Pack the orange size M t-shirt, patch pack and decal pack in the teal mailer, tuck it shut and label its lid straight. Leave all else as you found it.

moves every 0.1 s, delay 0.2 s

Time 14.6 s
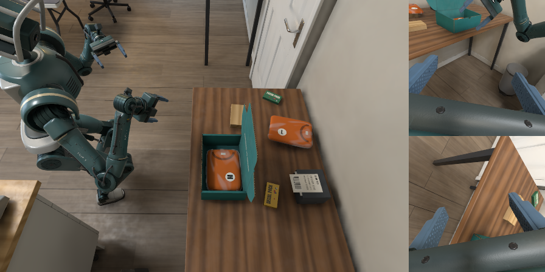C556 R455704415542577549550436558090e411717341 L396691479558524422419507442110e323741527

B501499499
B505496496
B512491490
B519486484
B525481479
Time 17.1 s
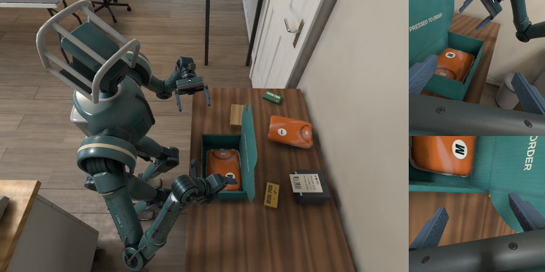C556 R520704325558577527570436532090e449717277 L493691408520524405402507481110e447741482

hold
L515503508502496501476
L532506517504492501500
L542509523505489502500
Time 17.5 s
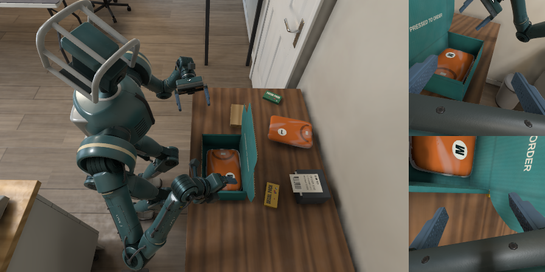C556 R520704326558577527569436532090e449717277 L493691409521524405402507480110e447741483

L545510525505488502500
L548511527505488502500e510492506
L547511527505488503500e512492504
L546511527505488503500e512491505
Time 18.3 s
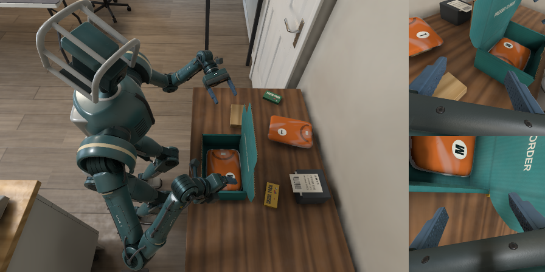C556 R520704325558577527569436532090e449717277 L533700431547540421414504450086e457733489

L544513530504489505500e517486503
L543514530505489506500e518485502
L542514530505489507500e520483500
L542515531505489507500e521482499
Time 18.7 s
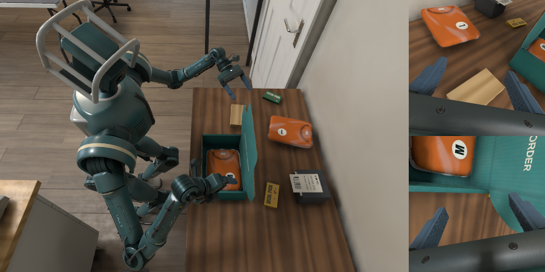C556 R520704325558577527569436532090e449717277 L552706444555548432422501437086e465727490

L541517531505490508500e522480498
L540517532506489509500e524477497
L539517532507489510500e525474495
L535517531508489510500e525472493
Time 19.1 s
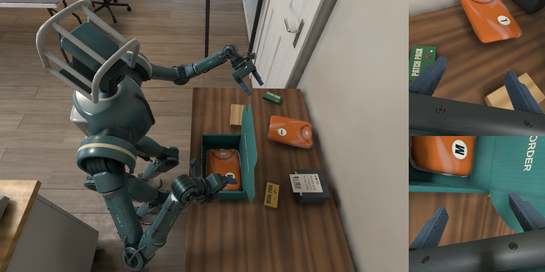C556 R520704325558577527569436532090e449717277 L570713457558560445433498426086e475718489

L531517529509489510500
L525520518508492507500
L520524506505495504500
L516526498
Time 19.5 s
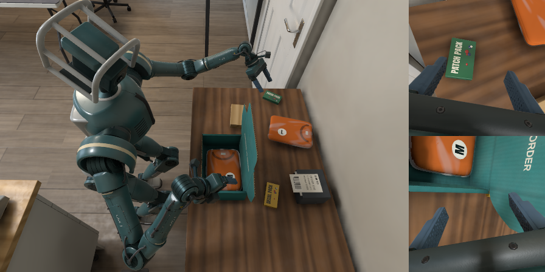C556 R520704325558577527569436532090e449717277 L585720470555574462446498416086e484706486

L513523494501499500500
L507514496
hold
hold
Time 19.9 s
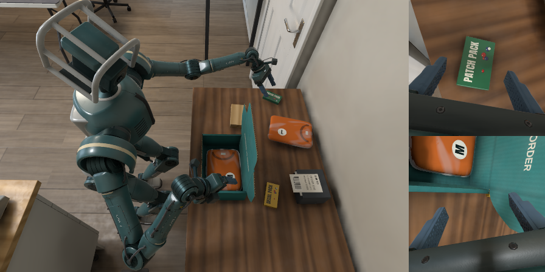C556 R520704325558577527569436532090e449717277 L591730470554577466448500415086e487705481

hold
L504507497
L507514494
L509516493
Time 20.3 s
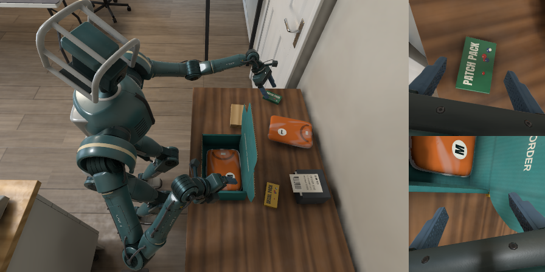C556 R520704325558577527569436532090e449717277 L592732469555577467448500415086e488705481

L508514494
L504509497
hold
hold
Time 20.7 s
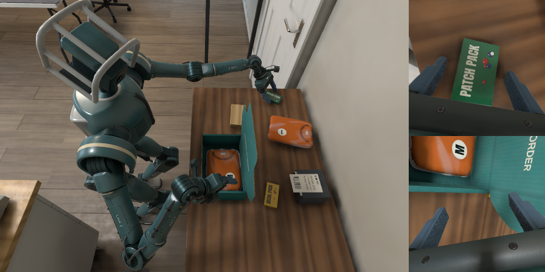C556 R520704325558577527569436532090e449717277 L595738467555577467448500415086e490704477

hold
L500500500500500500460
L500500500500500500460
L500500500500500500460
L500500500500500500460
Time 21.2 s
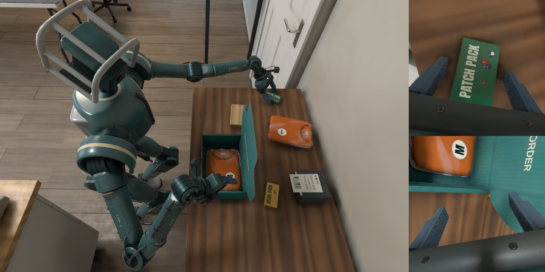C556 R520704325558577527569436532090e449717277 L594738467555577467448500415074e490704477

L500500500500500500460
L500500500500500500460
L500500500500500500490
L500500500500500500490
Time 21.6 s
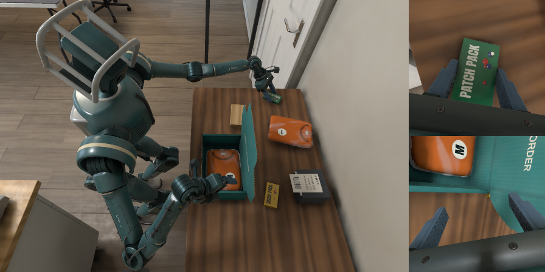C556 R520704325558577527569436532090e449717277 L594738467555577467448500415053e490704477

L500500500500500500490
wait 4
R490500498500497500490e488495491 L498488501
R480499495500494500500e476491484 L494477501
R478499494500494500500e476494488 L483474496499504499500
R483499496500495500500 L471479491499508499500
R490500498 L461482486498511499500e479523516
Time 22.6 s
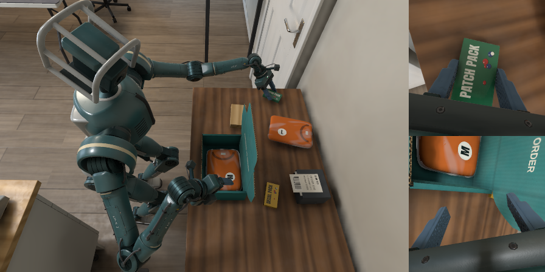C556 R514704324557577530568436536080e441714272 L592731467555576466447500415053e487706481

L455481481498512499500
L453482479498513499500
L453482477498513500500
L453482475499513500500
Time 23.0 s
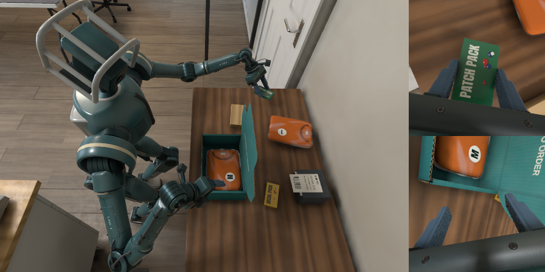C556 R510704323556576532566436538080e439715272 L575723460551575457435500424053e478715488

L455482473499512500500e487511506
L456483471498511500500e490510502
L458484469498511501500e493508500
L459485466499511501500e497505497
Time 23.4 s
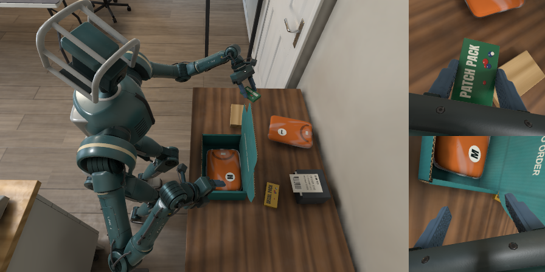C556 R511704323556577532566436538080e439715272 L555715449543573447422499437053e471720492

L461486463499510501500e500505494
L464487459500509501500e504503492
L467489457500509502500e507496497
L472490455500508502500e511494493
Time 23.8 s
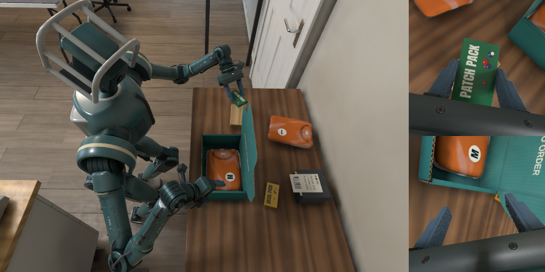C556 R511704323556577532566436538080e439715272 L538709434534573440414498449053e471722490

L476492453499508502500
L480494450499507501500
L484497449500506501500
L488499449501506501500
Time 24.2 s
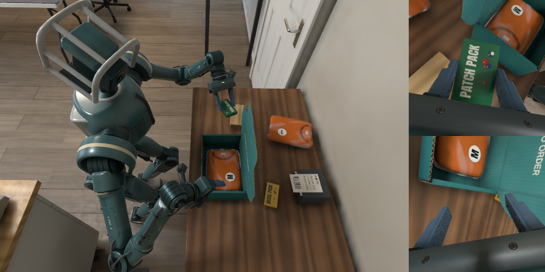C556 R511704323556577532566436538080e439715272 L526705414525574437409496459053e477720483

L492500447501506501500e518498463
L495501447500506500500e516498461
L497503448500505500500e513496463
L500505449501505499500e511494464
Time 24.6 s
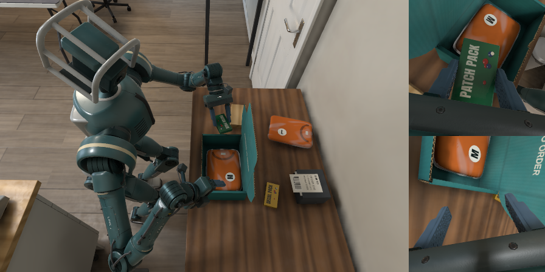C556 R511704323556577532566436538080e439715272 L521705391518575436406495468053e484719468

L502506448501506499500
L503507447501506499500
L505508450500506498500
L506513453500506498500
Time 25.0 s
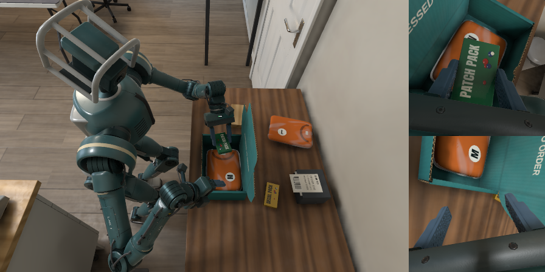C556 R511704323556577532567436538080e439715272 L521707368513576437403497476053e489715452

L506520459500505498500e499499472
L504529473e493509483
L503537486500501499500e490515495
L502534494500500500500e490515501
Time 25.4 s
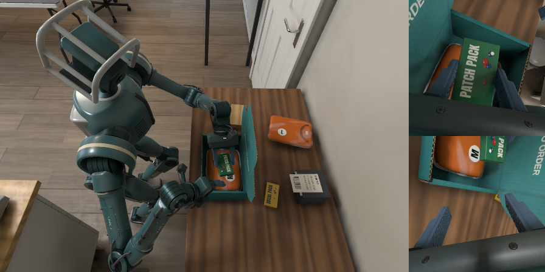C556 R511704323556577532566436538080e439715272 L523714349510577437401500484053e489715440

L501527497
L501521499
L500517500
L500510501
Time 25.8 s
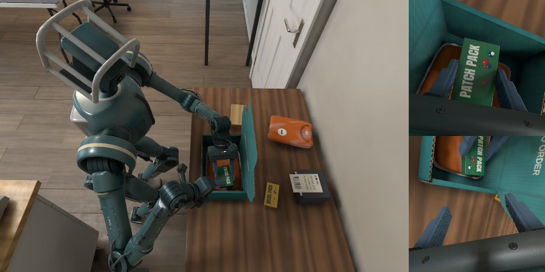C556 R511704323556577532566436538080e439715272 L523728346510577437401500484053e485720441

hold
hold
hold
R501492500509504505500 L500500500500500500526
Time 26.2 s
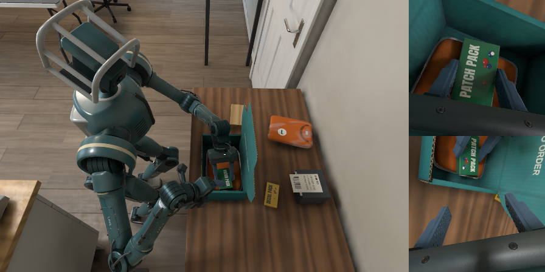C556 R511704323556577532566436538080e439715272 L523731346510577437401500484053e485721442

R502484499519509510500
R502480498523511513500e507492497
R502480498523511514500e502486492 L500498500
R504481497522511515500 L500488501
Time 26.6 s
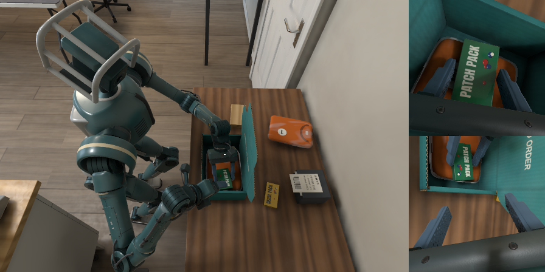C556 R511698323551575543577439515080e442713272 L523731346510577437401500484071e485721442

R505482496522512516500 L499478503
R506483496521512516500 L499472504
R507483496521512517500 L500469506
R509484495520512518500 L500465508500500499500e508487499
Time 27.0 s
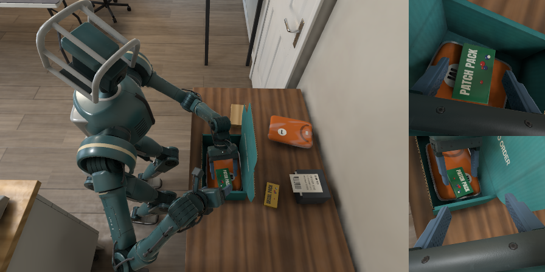C556 R513690321543569558590459483080e445709270 L523723347510577437401500484079e487718441

R510486494519512519500 L499463511499500497500
R510487494518512519500 L500469517497500491500
R512488494518512520500 L502478525496501485500
R513489494517512521500 L502485532497501483500
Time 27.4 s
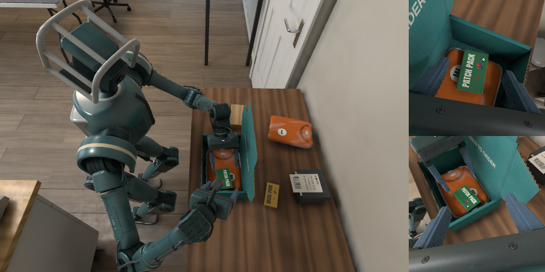C556 R517684319536561570591494458080e449706270 L523708353515575435401506484079e490713444

R514491493516512521500 L501488537498501482500
R516493492515513522500 L500491543499501482500e489511541
R517495492514513522500 L500493549501501483500e486510544
R518497493513512523500 L500497553503501484500
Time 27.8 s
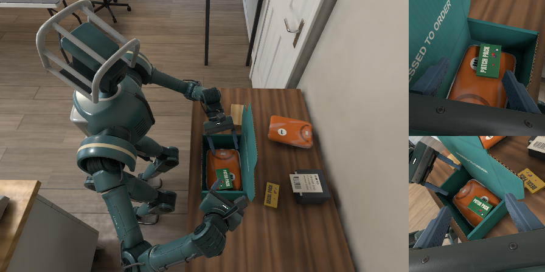C556 R524680316532554578577534445080e453703270 L523703369533565432406532485079e487717460

R519498493512512523500 L500501554506501486500
R521500493511513523500 L500504555508501489500
R521503492510513524500 L499506555509502491500
R522505493509513524500 L499507554511502492500
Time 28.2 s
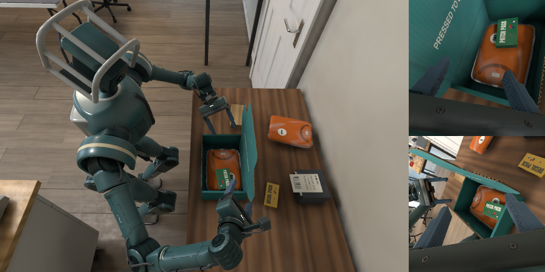C556 R533679312528550582543570443080e459699272 L524703395546562437416553491079e479718482

R523506493509514525500 L500508555512501493500e473491542
R524509493507514525500 L500508556513500494500e471489539
R524511494506514524500 L500507556515500495500
R524513496505515524500 L501505557516500495500
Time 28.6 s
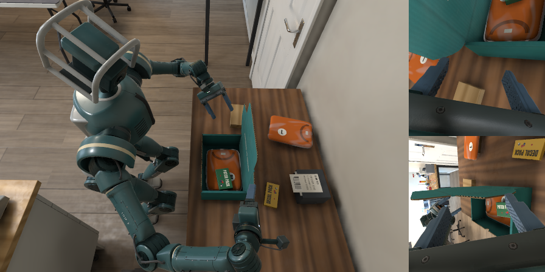C556 R542682309526550583507584447080e466696275 L523705417552566446422562501079e467714501

R524515497505515525500 L501504556516500496500
R524517497504516525500 L502501557517500496500
R523519498503516524500 L503499556518499496500
R521521500502517524500 L503496547515498497500
